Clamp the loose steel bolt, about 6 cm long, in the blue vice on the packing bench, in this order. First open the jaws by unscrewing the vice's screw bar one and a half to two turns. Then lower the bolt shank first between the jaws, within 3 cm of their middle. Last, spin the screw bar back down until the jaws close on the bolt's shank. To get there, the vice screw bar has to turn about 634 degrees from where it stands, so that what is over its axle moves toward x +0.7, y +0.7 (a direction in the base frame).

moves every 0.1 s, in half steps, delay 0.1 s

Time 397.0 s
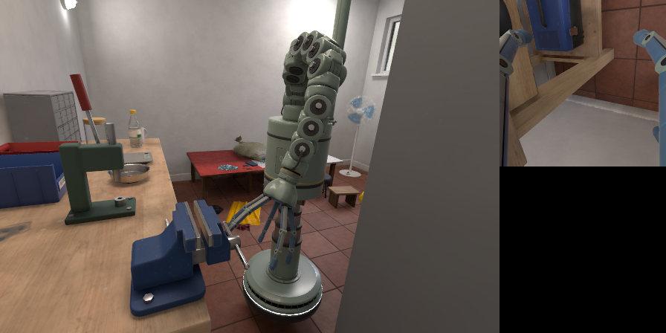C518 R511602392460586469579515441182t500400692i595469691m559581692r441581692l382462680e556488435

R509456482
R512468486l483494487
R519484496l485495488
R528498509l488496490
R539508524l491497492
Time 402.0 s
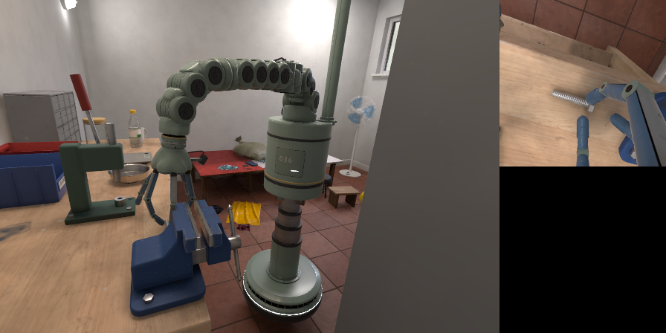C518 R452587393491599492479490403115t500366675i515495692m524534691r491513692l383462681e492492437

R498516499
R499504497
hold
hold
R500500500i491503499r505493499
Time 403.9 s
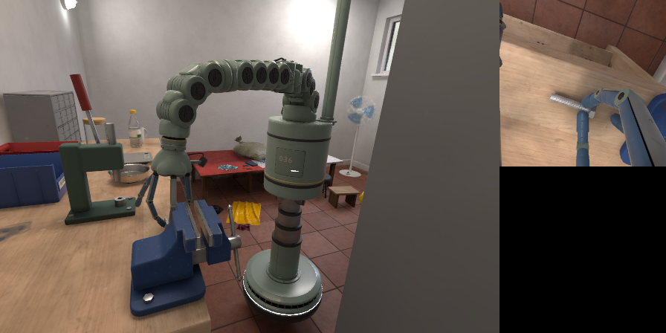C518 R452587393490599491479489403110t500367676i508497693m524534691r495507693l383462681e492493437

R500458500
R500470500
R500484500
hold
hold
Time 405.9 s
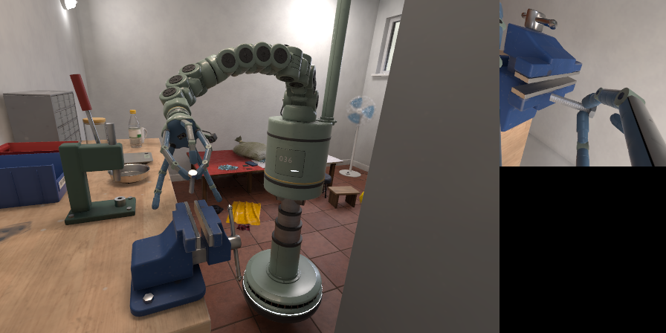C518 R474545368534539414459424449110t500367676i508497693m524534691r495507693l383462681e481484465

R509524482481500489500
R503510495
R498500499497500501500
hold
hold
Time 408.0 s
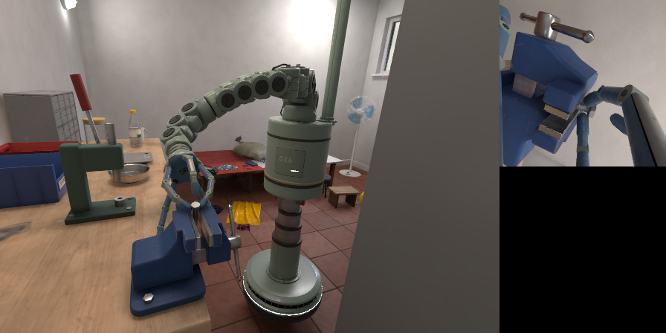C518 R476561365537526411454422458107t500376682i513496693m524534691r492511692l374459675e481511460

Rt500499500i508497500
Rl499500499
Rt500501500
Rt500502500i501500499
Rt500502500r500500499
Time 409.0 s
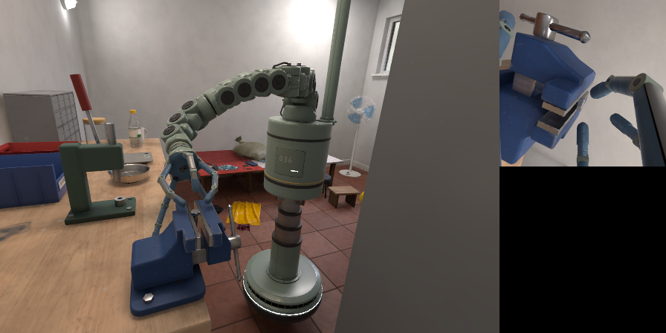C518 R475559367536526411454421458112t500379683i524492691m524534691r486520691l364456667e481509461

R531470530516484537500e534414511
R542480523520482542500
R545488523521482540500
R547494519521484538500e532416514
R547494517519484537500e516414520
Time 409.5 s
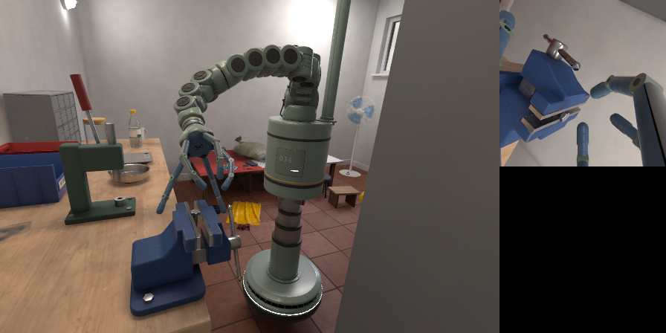C518 R485554376535550421486419443112t500379683i524492691m524534691r486520691l364456667e490488465

R547490517517484535500e503414521
R549492516519482539500
R554496517521480545500
R556500513524480547500
R555508511524480547500
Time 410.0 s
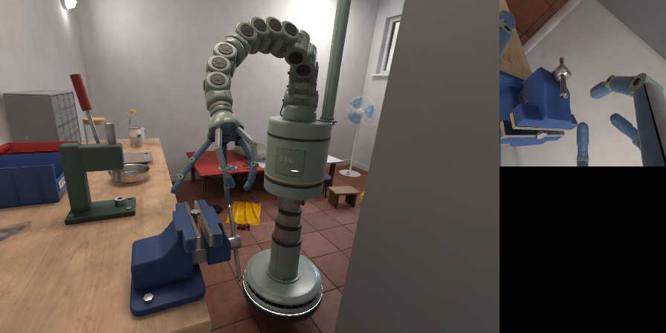C518 R498554381522573435524432431112t500379683i524492691m524534691r486520691l364456667e494465469

R560524507524480547500
R565536503524480547500
R563550499522482546500
R559558494520484542500e631510419
R553556489518486538500
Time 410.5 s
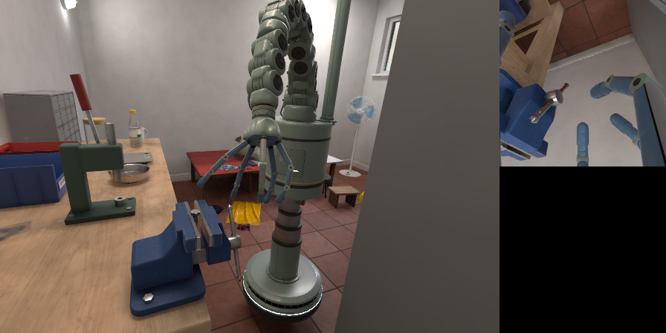C518 R512565383496589455560465428112t500379683i524492691m524534691r486520691l364456667e519452452

R547552483516488534500
R545554487516488534500
R537560488516488534500
R520566484516486534500e588584469
R502570482515486532500
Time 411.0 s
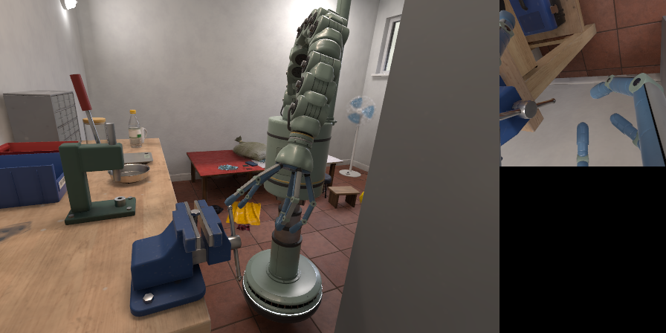C518 R522580380472590466574498433112t500379683i524492691m524534691r486520691l364456667e554465436

R483558482509490526500
R481542489504494515500
hold
R497506498499498502500
hold
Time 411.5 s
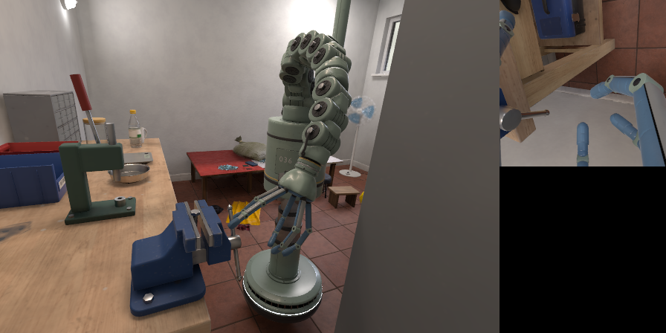C518 R518591377460587471578515439112t500379683i524492691m524534691r486520691l364456667e558482433

hold
R493498510
R488498526
R482506545
R476518561
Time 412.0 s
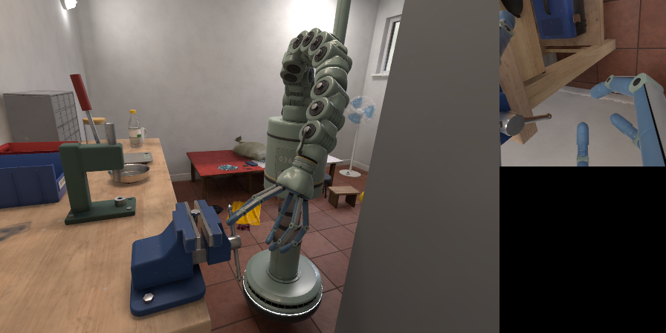C518 R517591381460586470578515439112t500379683i524492691m524534691r486520691l364456667e558481434

R471536555
R466560544
R472582532l506502505e462568511
R485592512e441576502
R502594479503504492500l512504511e422572484
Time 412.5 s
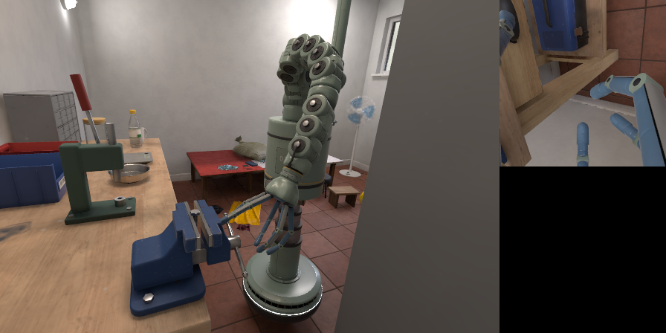C518 R510604392457585469578518440112t500379683i524492691m524534691r486520691l357453660e558490440

R516580462l515505513e428568474
R514550468l517505514e455542477
R506520484501496496500e483514489
Rl515505511e496500495
Rl502501502
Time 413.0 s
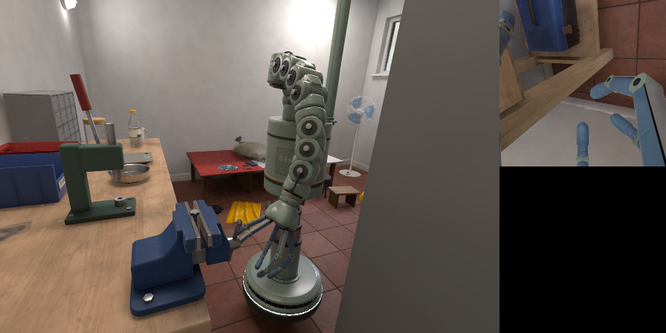C518 R512617387459586470577515439112t500379683i524492691m524534691r486520691l374459675e546504437

R503502492l491497493
R516508465l485495487e498514474
R526512436t500499500l486495488e499526458
R533498418e504522457
R533474421e511508466
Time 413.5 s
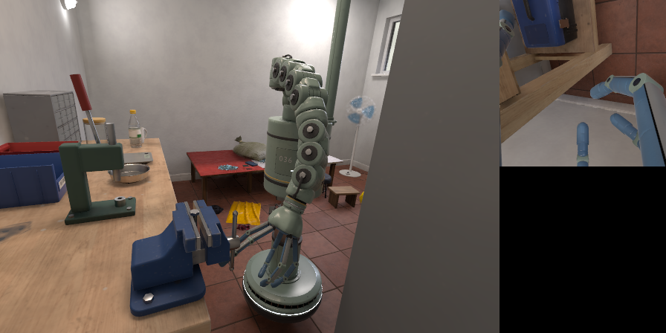C518 R515619379460587471576514437113t500378683i524492691m524534691r486520691l363455666e545507432

R524444435l494498494
R519426453t500501501l494498494
R507414476l493498494
R498412496l491497492
R493422524l488496489
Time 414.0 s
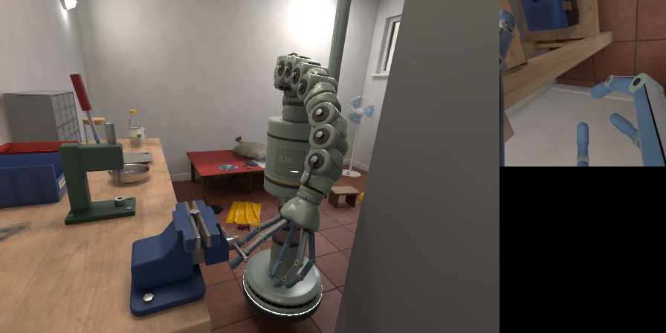C518 R520604367461587470578513438113t500379684i524492691m524534691r486520691l371458673e548500428

R493432539l489496490
R487454542
R482474534
R486490524l497499497
R491494518l501500500
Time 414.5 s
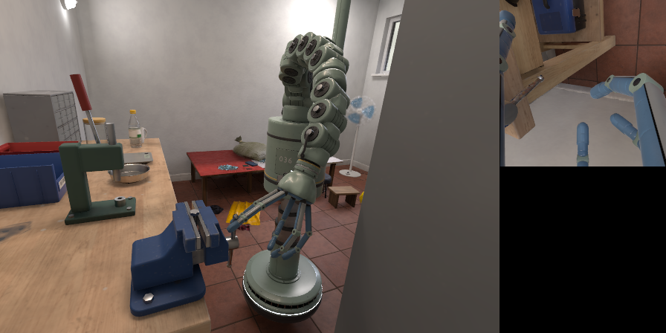C518 R518591375460587469579515440112t500379684i524492691m524534691r486520691l363455666e556483432

R492496512l502501500
R494498508l502501501
R496500509500504500500l500500499
R496500509l495498496
R496500509
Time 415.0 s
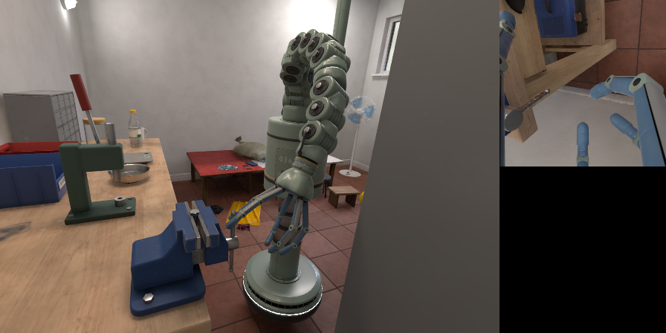C518 R517591378460587470578516440112t500379684i524492691m524534691r486520691l367457668e557482433

Rl495498496
Rl497499498
Rl498499499
Rl499500500
hold
R496500507
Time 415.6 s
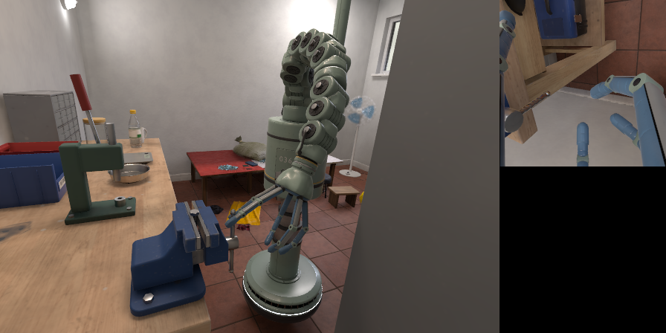C518 R517591378460587471579516440112t500379684i524492691m524534691r486520691l364456667e557481433

R493500514l499500499
R488502521l500500499
R489502519
Rl502501500
Rl502501501
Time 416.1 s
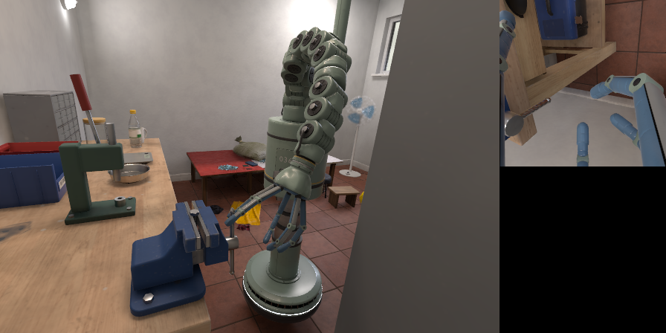C518 R516591380460587471579517442112t500379684i524492691m524534691r486520691l364456666e557481434

Rl500500501
R497500505t500516506i535489502m521529500r478530502l544514522
R511498491t500538508i555482500m524533500r466547500l575524526
R528492480t500528505i552483498m522531499r468544498l573524522
R541472496t500507500i533489497m513518499r479528497l531510508
R550450522t500488500i520493499m511515500r487518499l484495502
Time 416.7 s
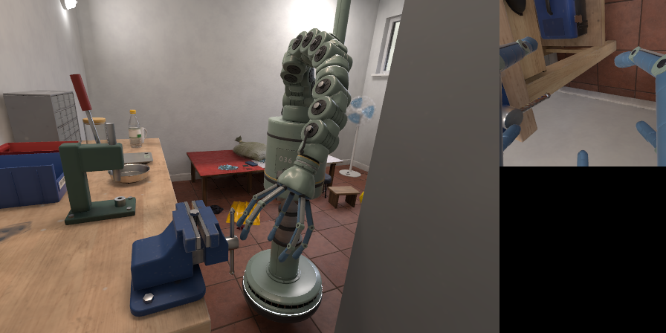C518 R518590378459586471578517440152t500412692i574476693m548566692r454563693l430477692e559481433

R544444534t500490501i512496500l469490499
R534456528t500494500l476492497
R517476514l489496497
hold
R500502500
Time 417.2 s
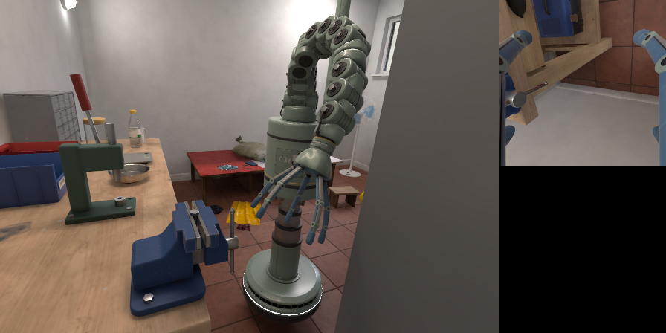C518 R528579384460586470578515439182t500400691i595469691m559581692r441581691l406470692e571470438

R500502500
hold
hold
hold
hold
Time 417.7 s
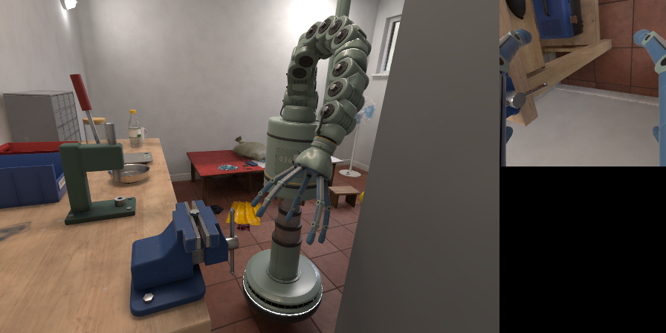C518 R528579384459587470578515439182t500399691i595469691m559581692r441581691l405469691e571470438

hold
hold
hold
hold
hold
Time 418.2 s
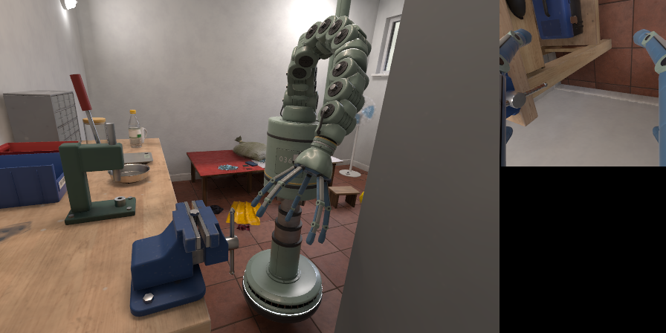C518 R528579384459587471578516439182t500399691i595469691m559581692r441581691l405469691e571470438

done
